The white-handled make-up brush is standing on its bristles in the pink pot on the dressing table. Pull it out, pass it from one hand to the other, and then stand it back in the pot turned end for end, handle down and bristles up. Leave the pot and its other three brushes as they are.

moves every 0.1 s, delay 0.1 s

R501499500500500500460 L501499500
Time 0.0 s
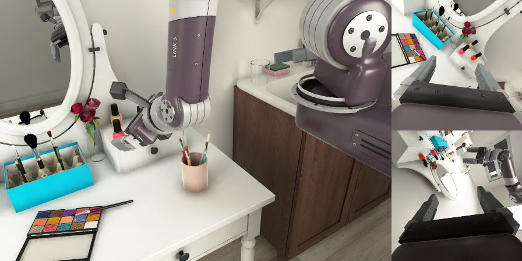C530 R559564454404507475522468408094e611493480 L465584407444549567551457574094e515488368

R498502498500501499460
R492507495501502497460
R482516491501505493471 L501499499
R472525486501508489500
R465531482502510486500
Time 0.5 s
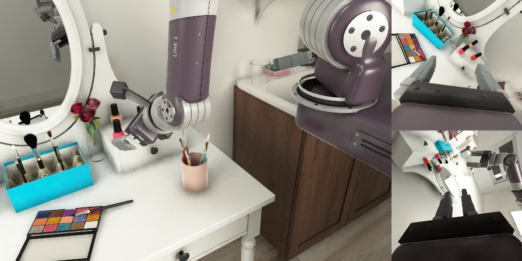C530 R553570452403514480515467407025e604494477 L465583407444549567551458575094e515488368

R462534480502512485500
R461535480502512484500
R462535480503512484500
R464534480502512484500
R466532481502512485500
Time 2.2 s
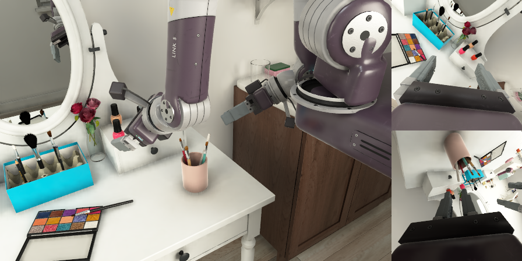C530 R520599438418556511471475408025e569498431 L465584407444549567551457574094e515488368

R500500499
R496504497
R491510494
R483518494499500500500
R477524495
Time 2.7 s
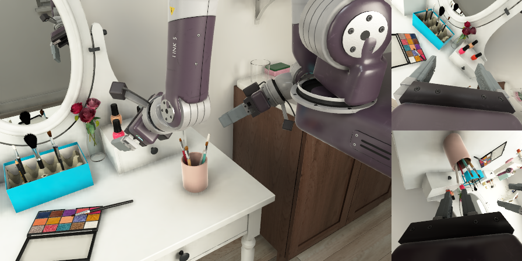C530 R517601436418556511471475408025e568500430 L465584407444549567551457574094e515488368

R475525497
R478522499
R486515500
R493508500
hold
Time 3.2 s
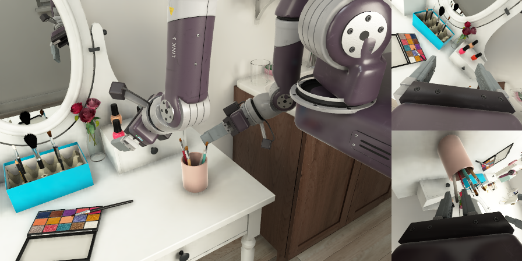C530 R505613436418556510470474408025e564512429 L465584407444549567551457574094e515488368

R501500500
R501499500500500500481
hold
hold
hold
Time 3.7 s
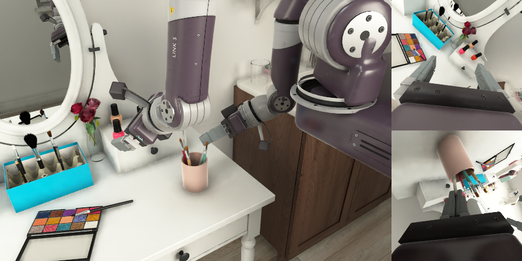C530 R505614436418556510471474408007e564513429 L465584407444549567551457574094e515488368

hold
R501499500500500500497
R501499500500500500504
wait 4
R502494500
R503487501
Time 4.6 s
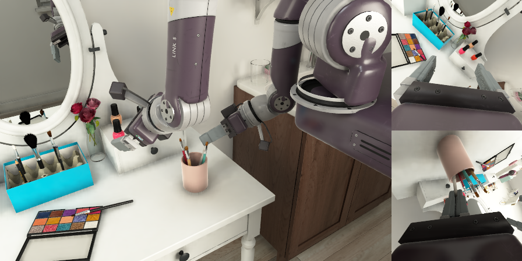C530 R505614436418556510471474408007e564513429 L465584407444549567551457574094e515488368

R505475502
R506463503 L502499500500500500460
R507453503 L503498501500499498460
R507448504 L505497503501499495460
R507452506496502500500 L507496505502498490480
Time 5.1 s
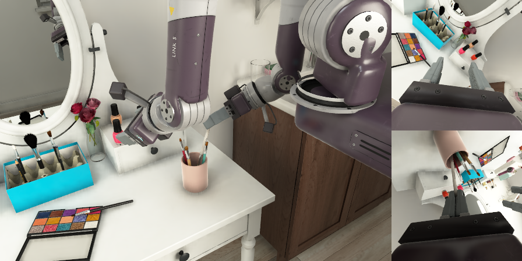C530 R507599437418556510470474408007e568498429 L465584407445550566551457575054e515488369

R506460507491505499500 L509496508503497485500
R504474510485508499500 L512494512504495479500
R501487512479510498500 L514493514505494475500
R501493513475512498500 L515492515505495473500
R501495513474513498500 L516492516505495472500
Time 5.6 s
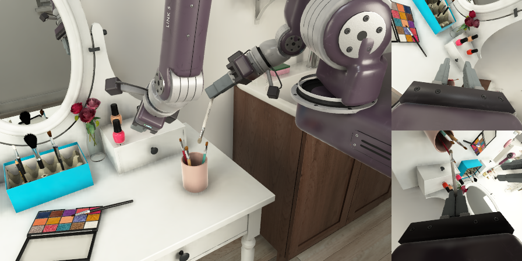C530 R509582441420559507460456420007e577482433 L470581412458563566528440575034e516479372

R501495512474513498500 L517492515505494472500
R501495512474513498500 L517491515505494472500
R502495513474513498500 L517490516505495472500
R502495513474513499500 L517490516506495472500
R502495512474513498500 L518490516506494472500
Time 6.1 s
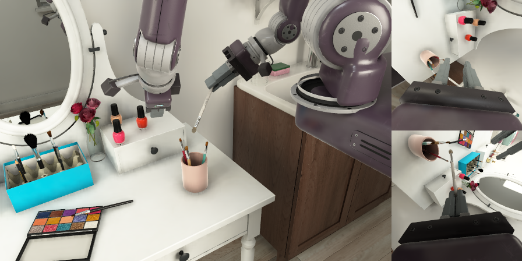C530 R510580448421562497444427461007e580480441 L479577420488573567486432572034e513471377

R502494512474512498500 L518490516506494472500
R502494513474513498500 L517489516506494472500
R501494513474513498500 L516488516505494473500
R501495512475513498500 L514490513504495477500
R501494511476512499500 L512492511504496481500
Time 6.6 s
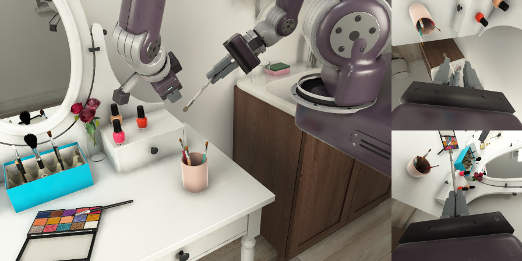C530 R510578454421559488440421508007e583480449 L487572427515568572449443564034e508470380

R502495508482509499500 L508493507504498487500
R502496506488506499500 L505495504502499493500
R501498502494503500500 L503497501501499497500
R501499500
hold
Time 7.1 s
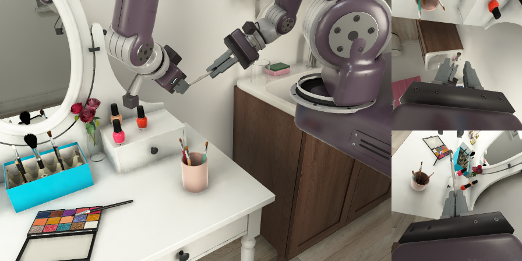C530 R510576459419555482443430544007e584481454 L492569431528560575432457560034e505472381

hold
hold
R502499500 L502499500
L503499500
R502499499 L503498500
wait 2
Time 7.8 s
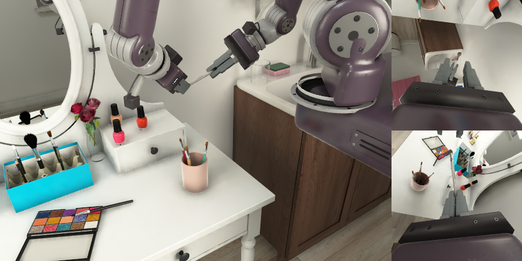C530 R510576459418555482444430544007e584481454 L492569431528560575432457559034e505472381

hold
L504504508
L507509517
L508513525
L509515527
L508512521
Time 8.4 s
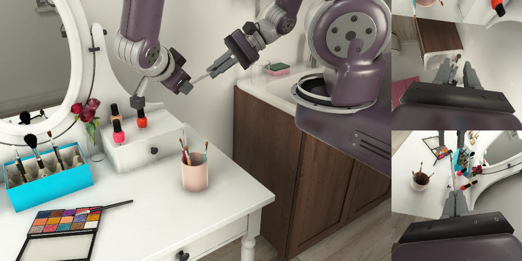C530 R510576459418555482444430544007e584481454 L494572436528560575432457559034e504474386

L505507512
L503502504
L502500500
hold
L501499500500500500472
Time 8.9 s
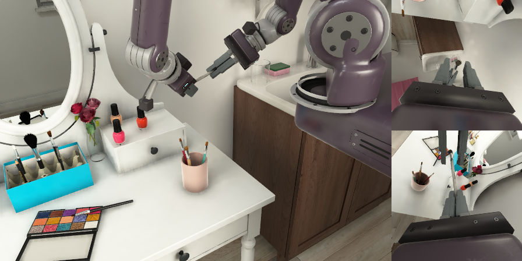C530 R510576459418555482444430544007e584481454 L496577444528560575432457559034e503477391

hold
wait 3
L502499500500500500497
hold
hold
R502499500500500500534
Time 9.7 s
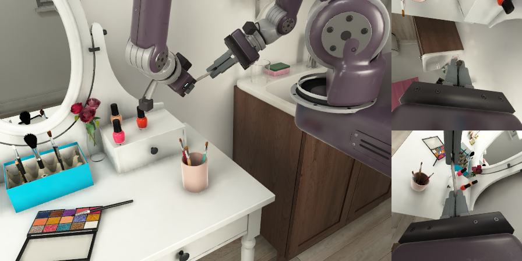C530 R510576459418555482444430544006e584481454 L497577444528560575432457560007e503478391

hold
hold
R501499499
R507495501
R519487504 L501499499
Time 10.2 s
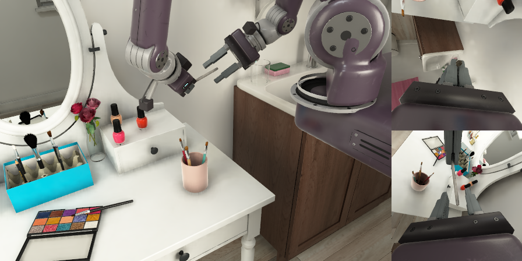C530 R511576459418555482444430544040e584481454 L497577444528560575432457560007e503478391

R533481508500496500500 L502499499499501502500
R544479511499489501500 L503499499496502506500
R551480513497484501540 L504501500492505512500
R554481514497481501540 L504502500487508518500
R551484512497481501540 L503502499485509521500
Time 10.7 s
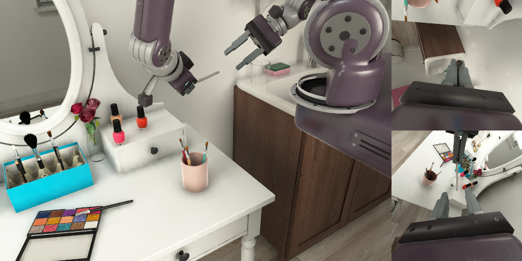C530 R528567463421553471439430538051e597473460 L497577444525566571439455565007e507475392

R543487510497483501515 L503501498484509522500
R529491506498488500500 L503501497484509523500
R514496502499494500500 L502500497484510523500
L501500497484510522500
L501499498484509522500
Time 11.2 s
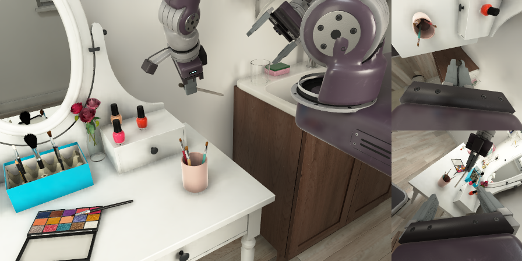C530 R547561467429551451433430525094e608472467 L498579443502588547472455585007e522466397

L502499498484509522500
L502499498484509523500
L501498498484510523500
L501497498484510522500
L501497499484509522500
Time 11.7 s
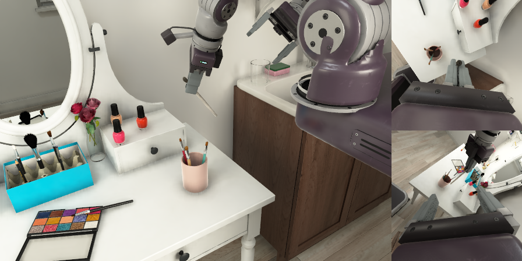C530 R547561466429550450433430525094e608472467 L499579442468592525504476597007e537466399

L501496500484509523500e513509520
L501496500484509523500e512511523
L501496500485509522500e512514524
L502496500487508519500e511513521
R501498499 L502496500490506515500
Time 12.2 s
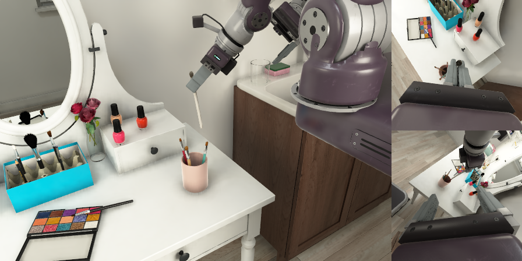C530 R547561467429550450433430525094e607472467 L499577442435575510525509596007e546471409

L501497500494504509500
hold
L500499499499500501500
hold
hold
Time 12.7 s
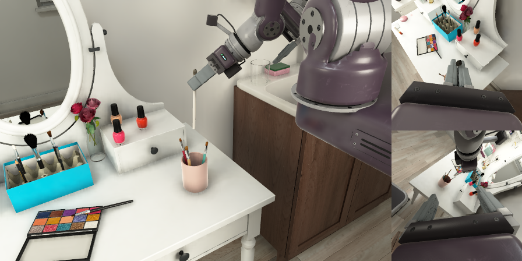C530 R547561467429550450433430525094e608472467 L499576443424565507529523593007e548474414

hold
hold
R499499498 L500500498
hold
hold
L500499499
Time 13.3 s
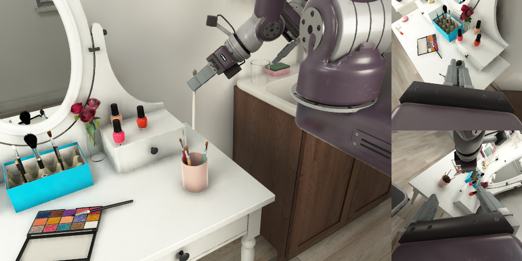C530 R547561466429550450433430525094e607472467 L499577442424565507528523593007e548474414

hold
L501500499
L502508498
L502518498
L503530497501501500500
L504540496
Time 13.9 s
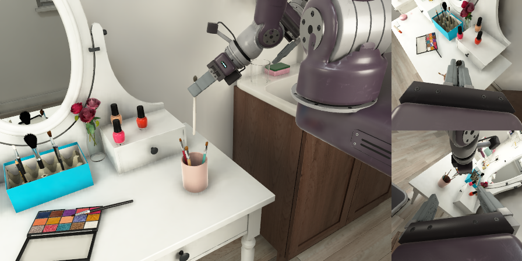C530 R547561466429550450433430525094e607472467 L499582442424565507528523593007e548477416

L503544495
L502544495501500500500
L501544495
L500542494
L500535494
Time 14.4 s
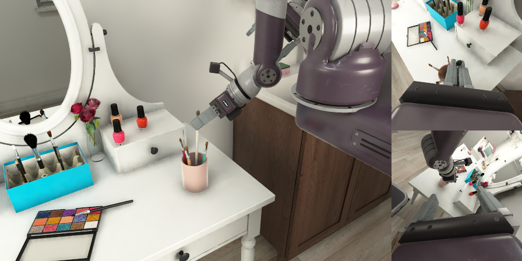C530 R547561466429551450433430525094e607472467 L500606440424564508528522593007e546498426

L500528496
L500518497
L501509498
L501503499
hold
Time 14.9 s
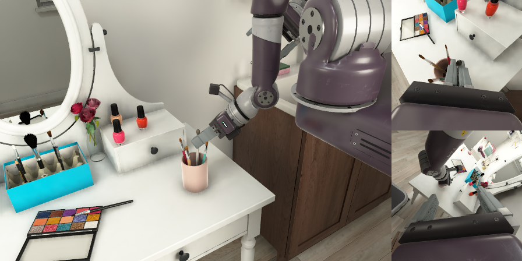C530 R547561466429550450433430525094e607472467 L499617438424564508529522593007e544511429

hold
L500499500500500500514
hold
hold
L501499499
L501499499500500500505
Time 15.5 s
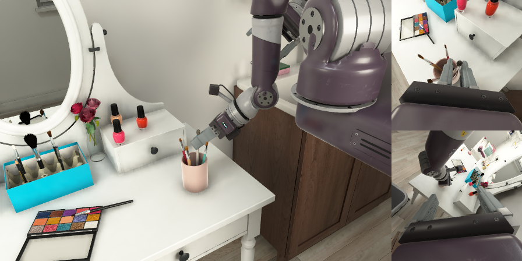C530 R547561466429550450433430525094e607472467 L499618438424565508529522593021e544511430

L503496499
L506491500500500500506
L511483502
L515475502
L519467502
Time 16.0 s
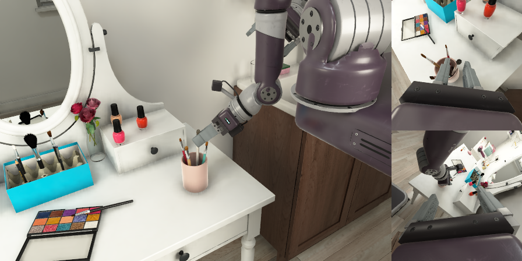C530 R547561466429550450433430525094e607472467 L502614439424565508529522593032e547507429

L521462502
L522458502
L521458501500500500540
L516468500500500500540
L510480499500499500540
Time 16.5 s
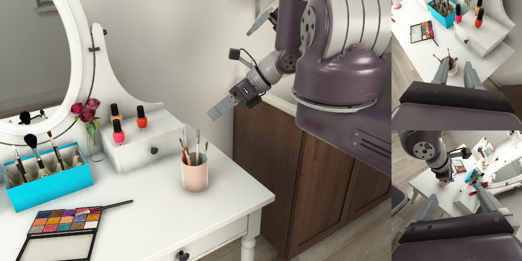C530 R547561466429550450433430525094e607472467 L513594439424565509530521593052e557488423

L504490499499499501522
hold
L500499500500500500500
hold
hold
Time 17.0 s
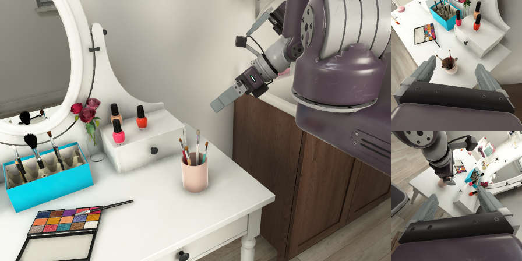C530 R547561466429550450433430525094e607472467 L516588440424565508529522593094e559483421

hold
hold
hold
hold
hold
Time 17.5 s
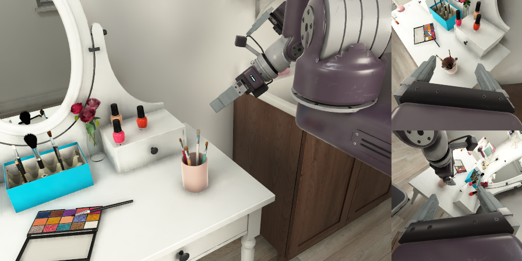C530 R547561466429550450433430525094e607472467 L516588440424565508529522593094e559483421

hold
hold
hold
hold
hold
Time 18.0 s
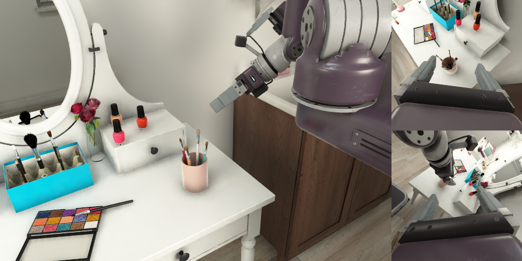C530 R547561466429550450433430525094e607472467 L516588440424565508529522593094e559483421

done
